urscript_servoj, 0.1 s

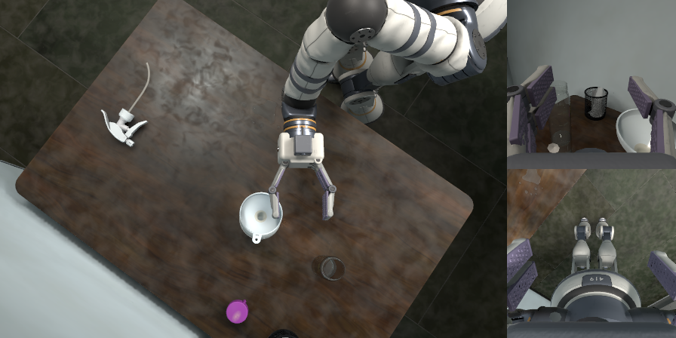R joints 156 9 92 85 -43 -101 82, 281 17 343, 0 0 -100, 0 -100 0, 120. L joints 156 -6 -7 128 81 85 -6, 359 461 241, 16 98 10, 99 -17 3, 84. Torso joints 401. Camera 464 515 1252, -3 -14 -99, -99 16 0
servoj([2.7287, 0.1562, 1.6070, 1.4883, -0.7442, -1.7710, 1.4370]) # right
rq_move(0) # right
servoj([2.7143, -0.1112, -0.1228, 2.2364, 1.4051, 1.4763, -0.1016]) # left
rq_move(77) # left
set_torso([0.401])

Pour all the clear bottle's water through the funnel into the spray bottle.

servoj([2.7299, 0.1556, 1.6071, 1.4873, -0.7452, -1.7715, 1.4367]) # right
servoj([2.6948, -0.0282, -0.1487, 2.3414, 1.3476, 1.4077, -0.0156]) # left
